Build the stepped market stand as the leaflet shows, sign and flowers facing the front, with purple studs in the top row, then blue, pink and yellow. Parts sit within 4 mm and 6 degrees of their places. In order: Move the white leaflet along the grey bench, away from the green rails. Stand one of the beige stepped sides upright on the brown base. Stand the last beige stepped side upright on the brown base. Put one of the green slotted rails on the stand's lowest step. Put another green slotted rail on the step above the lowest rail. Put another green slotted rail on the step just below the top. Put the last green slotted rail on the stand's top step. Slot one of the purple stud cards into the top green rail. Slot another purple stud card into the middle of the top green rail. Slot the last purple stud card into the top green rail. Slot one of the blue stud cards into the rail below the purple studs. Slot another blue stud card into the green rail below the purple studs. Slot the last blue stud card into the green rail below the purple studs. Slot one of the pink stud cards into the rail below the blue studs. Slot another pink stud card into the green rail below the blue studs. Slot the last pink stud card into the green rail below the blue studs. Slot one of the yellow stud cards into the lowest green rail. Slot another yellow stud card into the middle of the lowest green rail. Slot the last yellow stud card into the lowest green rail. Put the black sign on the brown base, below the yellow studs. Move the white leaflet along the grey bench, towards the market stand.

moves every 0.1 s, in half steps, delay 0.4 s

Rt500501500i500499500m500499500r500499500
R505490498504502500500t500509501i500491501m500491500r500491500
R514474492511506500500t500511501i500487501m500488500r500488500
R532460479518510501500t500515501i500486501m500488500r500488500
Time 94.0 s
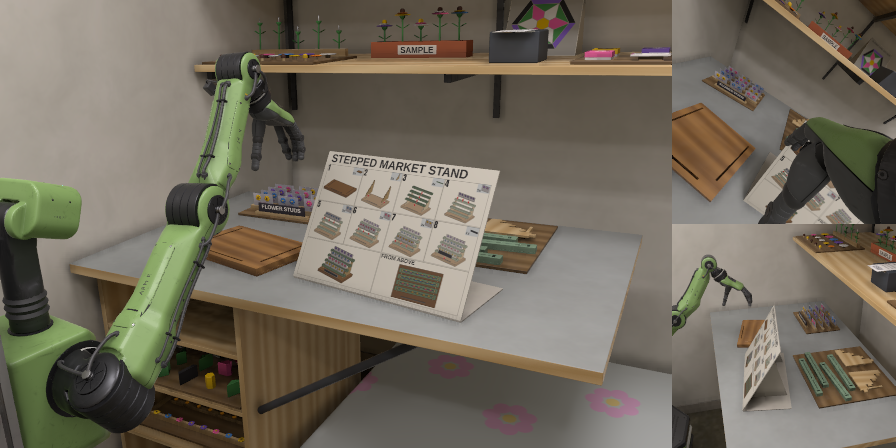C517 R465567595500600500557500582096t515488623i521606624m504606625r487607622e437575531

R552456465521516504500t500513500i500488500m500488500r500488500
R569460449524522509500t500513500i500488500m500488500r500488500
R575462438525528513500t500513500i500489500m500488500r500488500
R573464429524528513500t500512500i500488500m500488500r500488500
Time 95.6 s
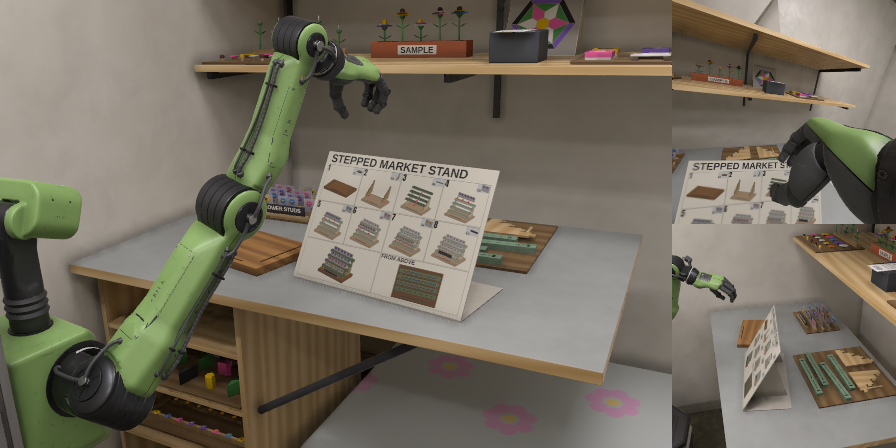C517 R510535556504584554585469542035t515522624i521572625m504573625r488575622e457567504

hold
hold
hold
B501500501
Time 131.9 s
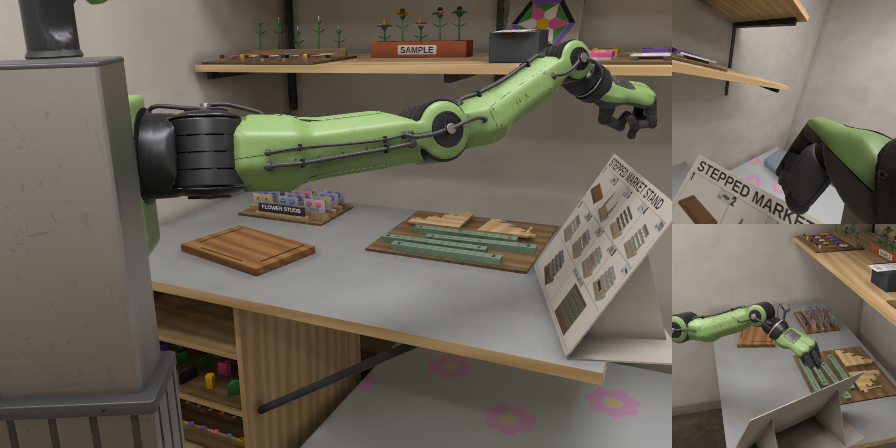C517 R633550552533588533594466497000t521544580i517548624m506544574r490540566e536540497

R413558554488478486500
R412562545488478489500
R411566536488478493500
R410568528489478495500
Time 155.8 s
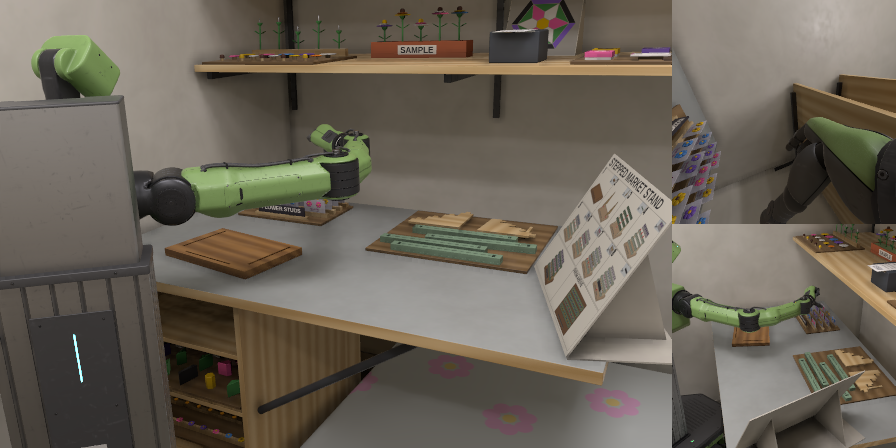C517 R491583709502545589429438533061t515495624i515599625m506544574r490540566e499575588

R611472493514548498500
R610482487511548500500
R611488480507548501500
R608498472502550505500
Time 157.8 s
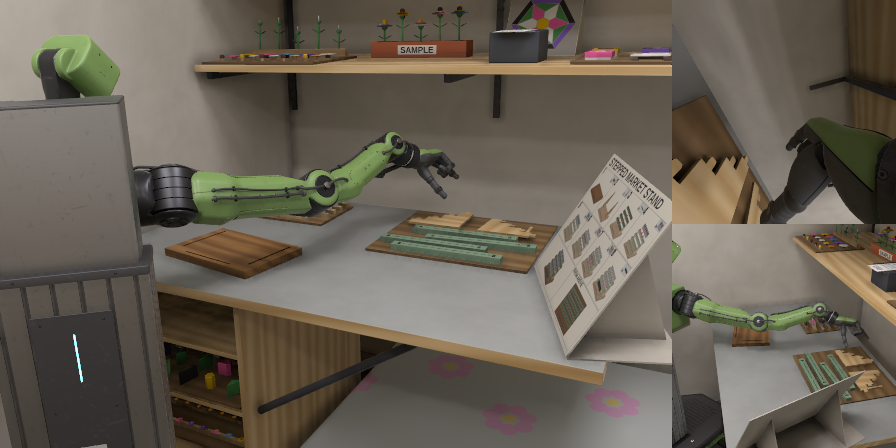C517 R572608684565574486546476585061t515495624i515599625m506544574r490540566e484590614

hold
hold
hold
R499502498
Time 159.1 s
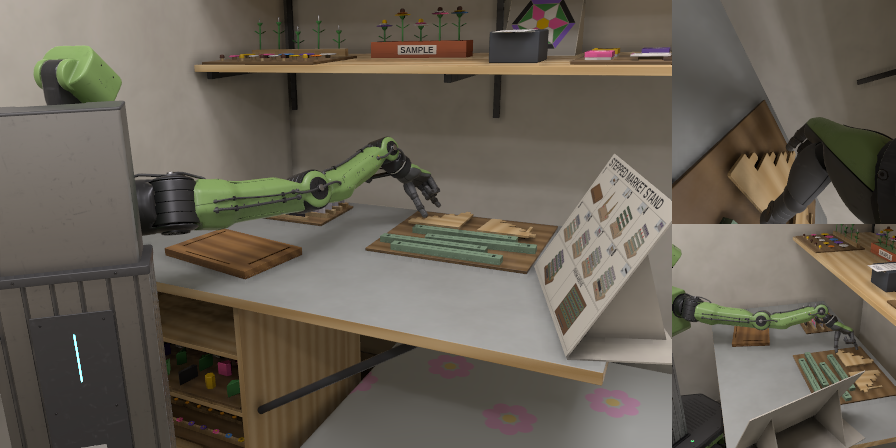C517 R561622683549583474547500588061t515495624i515599625m506544574r490540566e481591619

R500490500e500490500
R500480500e500480500
R499480498e500480500
hold
hold
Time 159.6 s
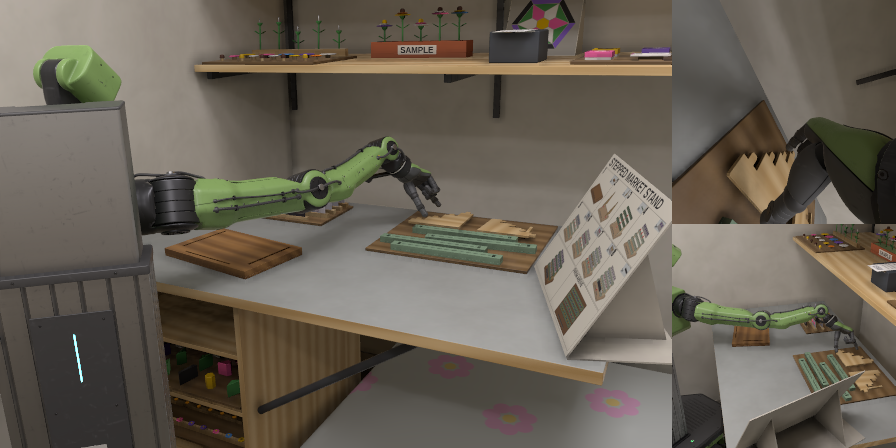C517 R561621683549583474547500588061t515495624i515599625m506544574r490540566e481591619

R498488501
R498478501502500499500
R499498503
R501528502
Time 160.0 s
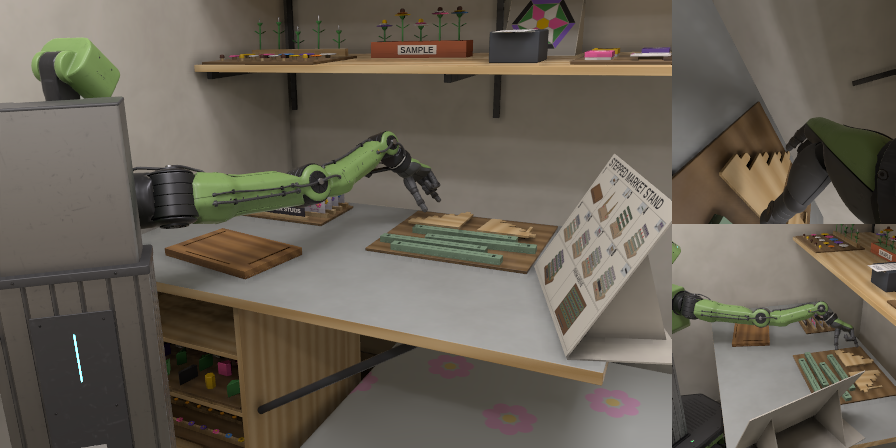C517 R561618683549583474547500588061t515495624i515599625m506544574r490540566e481588619

R501534502498500501500
R500522500
R498508501
hold
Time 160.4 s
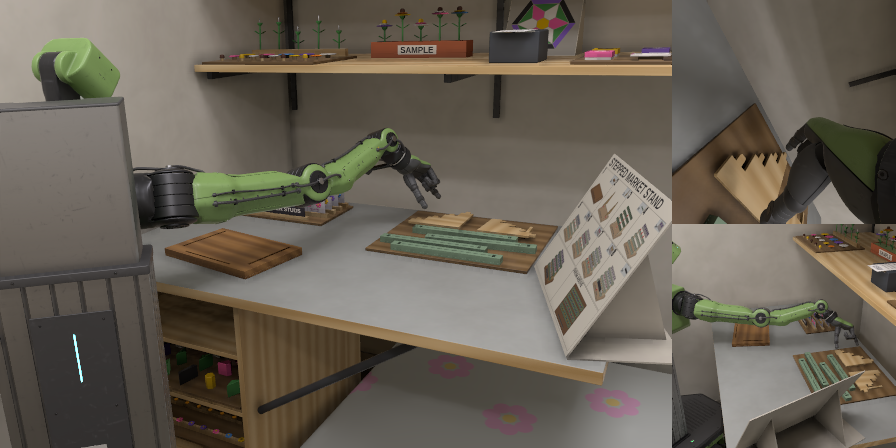C517 R561616683550583475547499588061t515495624i515599625m506544574r490540566e481587619

hold
hold
R499500498
hold
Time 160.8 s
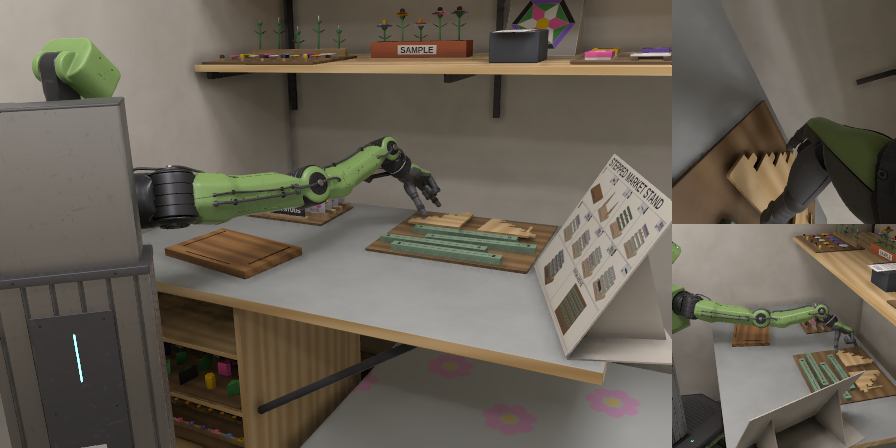C517 R561622684549583474547500588061t515495624i515599625m506544574r490540566e480588619

R498502501
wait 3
R499504498
R499516498e500516500
R500530500e500532500
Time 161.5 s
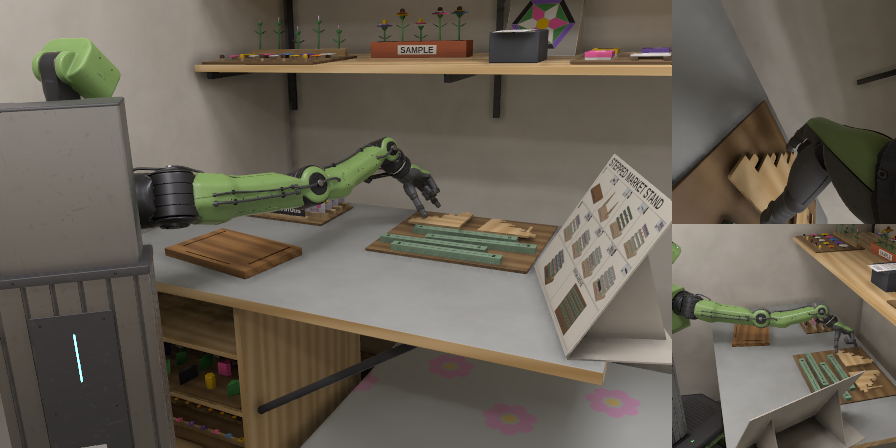C517 R561622684549583474547500588061t515495624i515599625m506544574r490540566e480589619

R500536500e500538500
R500526500e500528500
R499510498
hold
hold
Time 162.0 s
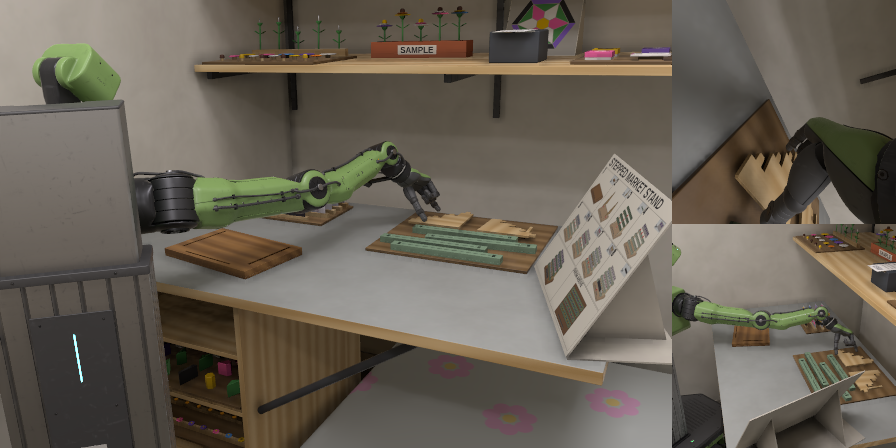C517 R561626684549583474547500588061t515495624i515599625m506544574r490540566e480592619

hold
Rt500501500i500499500
Rt500505500i500495500
Ri500495500
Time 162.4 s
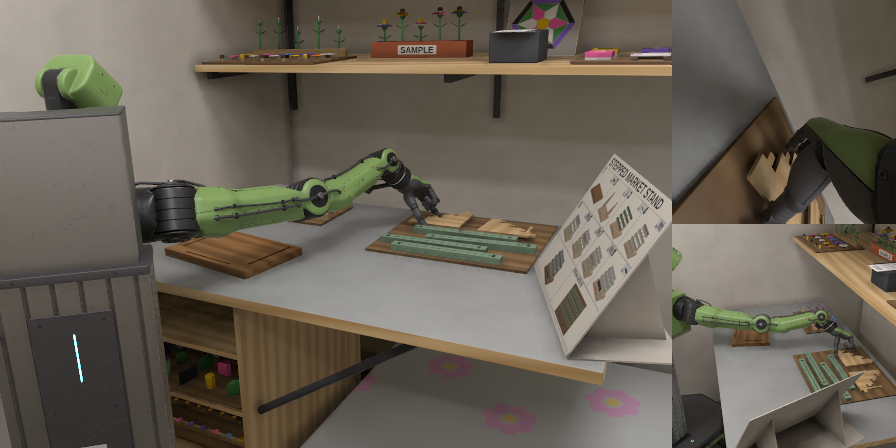C517 R561629684549583474547500588061t515495624i515599625m506544574r490540566e480596619

Rt500505500i500495500
Rt500505500i500495500
Rt500505500i500495500
Rt500501500i500499500
Rt500505501i500496501r500500499
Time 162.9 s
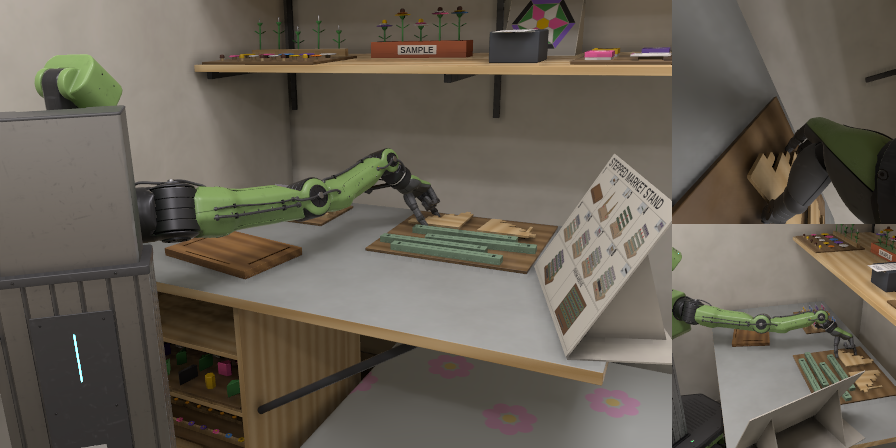C517 R561629684549583474547500588055t515499624i515594625m506544574r490540566e480596619

Rt500510501i500491501m500500497r500500497
hold
Rt500509500m500500497r500500497
Rt500508500m500500497r500500497
Rm500500497
Rm500500497r500500497
Rt500517500i501483500m500500497r500501497
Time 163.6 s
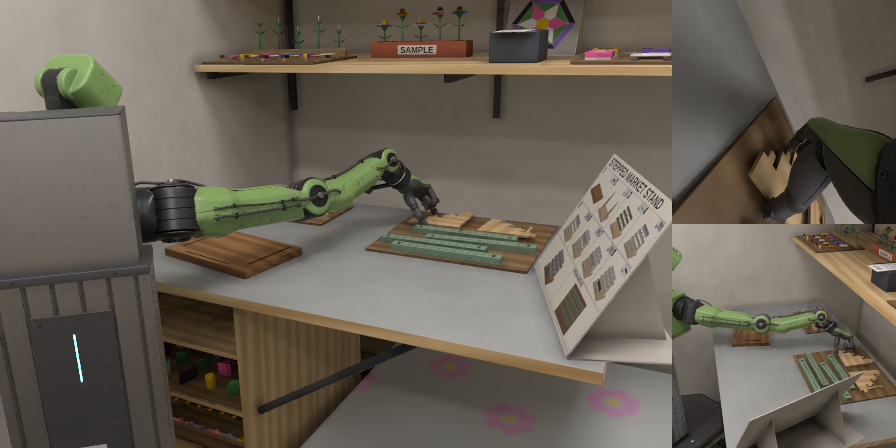C517 R561629684549583474547500588050t515503625i515591626m506544571r490540563e480596619

Rt501527498i502472498m500500497
Rt501530498i502470498m500500497r500501498
Rt502531497i503469497m500500497r500501498
Rm500501498
Rm500501498r500501499
Rr500501499
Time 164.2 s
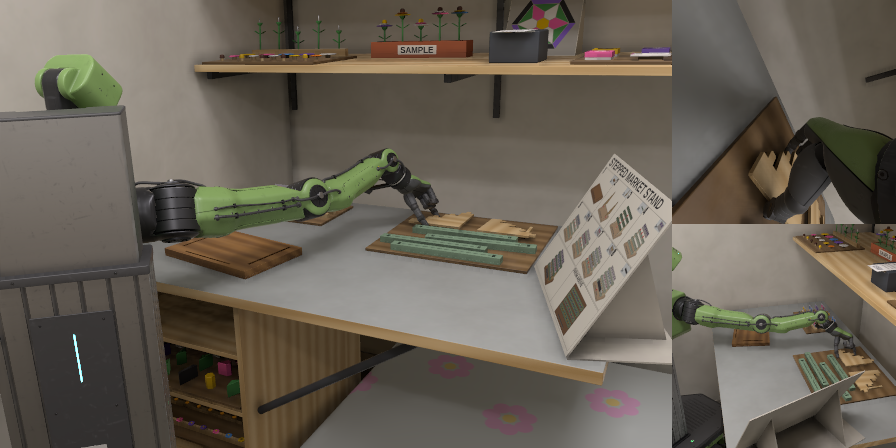C517 R561629684549583474547500588049t515503624i515590626m506544566r490541558e480596619

R500494500
R500480500e500482500
R498464501e500466500
R497458499e500458500
R497466499e500464500
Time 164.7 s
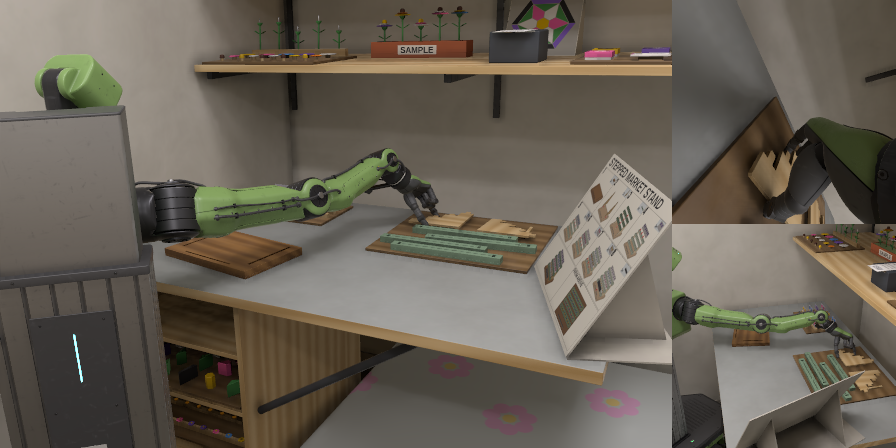C517 R561629684549583474547500588049t515504625i516590626m506545563r490543556e480596619

R500482500e500478500
hold
hold
hold
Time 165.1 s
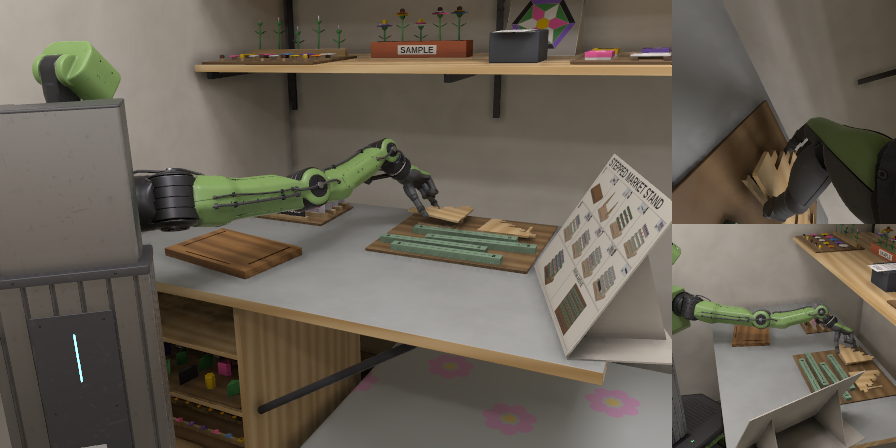C517 R561622684549583474547500588049t515504625i516590626m506545563r490543556e480590619

hold
R494482496499502498500
R488468492499508498500
R476474484497514497500
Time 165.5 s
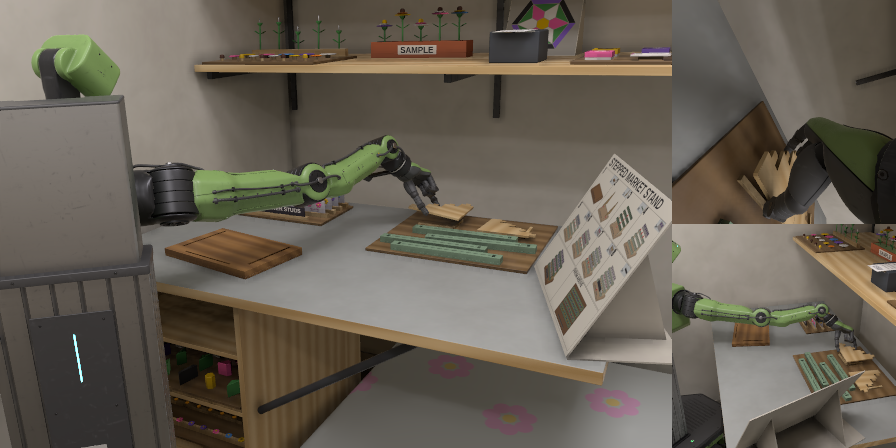C517 R561621684549583474547500588049t515504625i516590626m506545563r490543556e480587619

R460490474494520496500
R442506467492526492500
R427514458493528490500
R423516453493526488500
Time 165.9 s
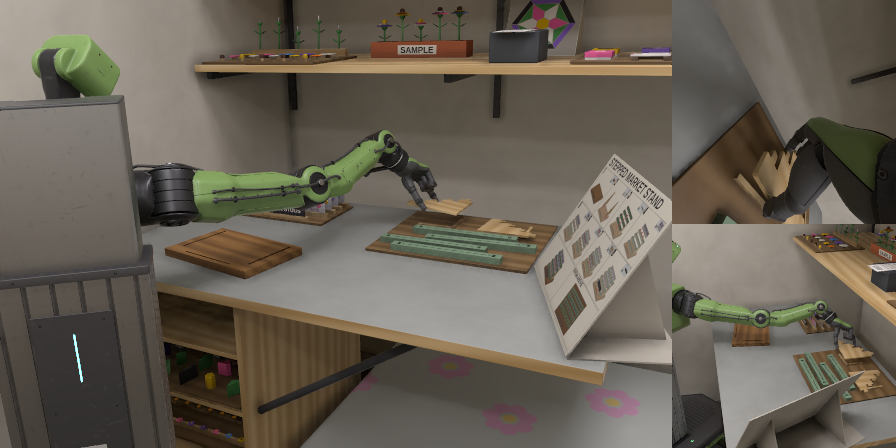C517 R559617683549582472550500586049t515504625i516590626m506545563r490543556e481589619

R429512452493522490500
R444506461494516492500
R461500471496510495500
R480500485t503531497i501469497
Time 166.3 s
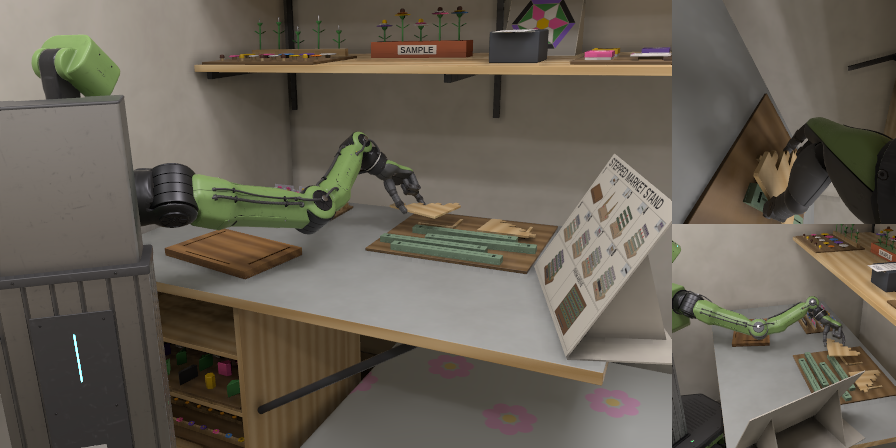C517 R546618675548577458566500576049t515504625i516590626m506545563r490543556e483600612

R493500494
R499500498500502500500
hold
hold
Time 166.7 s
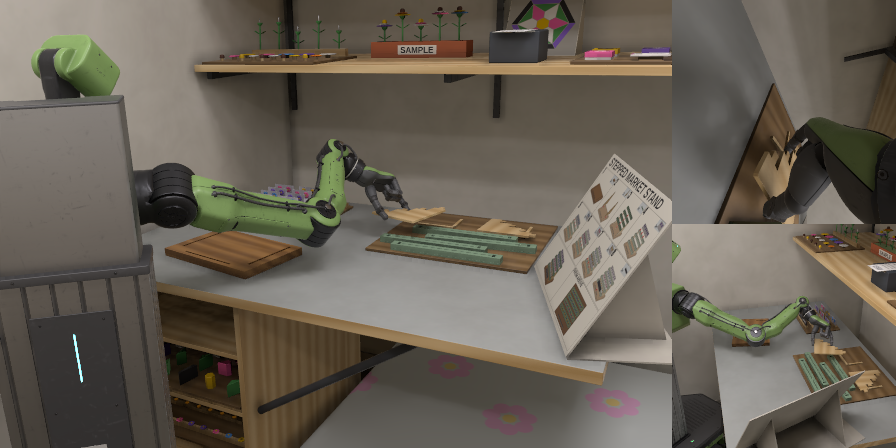C517 R535619667548573452573498569049t515504625i516590626m506545563r490543556e486605605

hold
R500494500e500494500
R499482498t500531497e500484500
R499470498e500472500
R498462501e500464500
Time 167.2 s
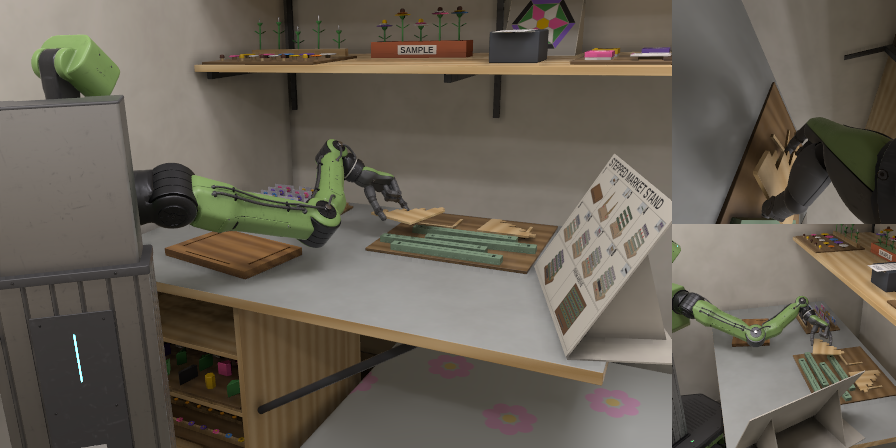C517 R535619667547573451573498568049t517503625i515590626m506545563r490543556e486605604

R498452501e500456500
R500448500e501454502
R500450500e501456502
R500456500e500458500
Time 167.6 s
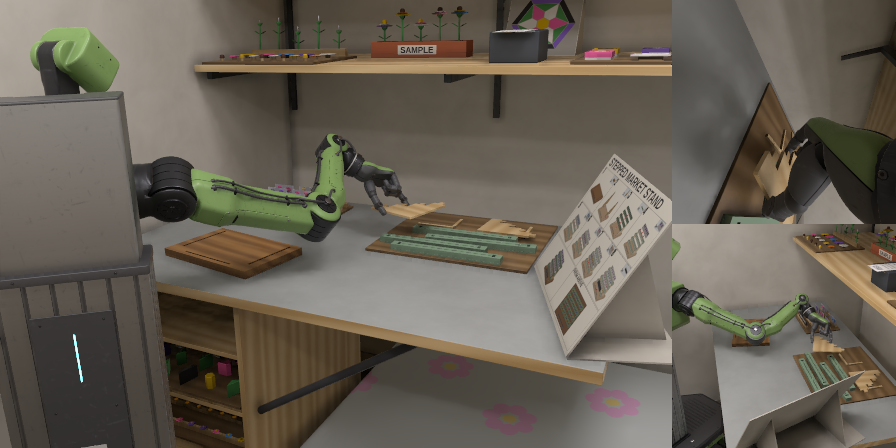C517 R535614667547573451573498568049t516504625i515590626m506545563r490543556e486602604

R500458500e500458500
R500458500e500458500
R498458501e500458500
R498454501t499531497e500456500
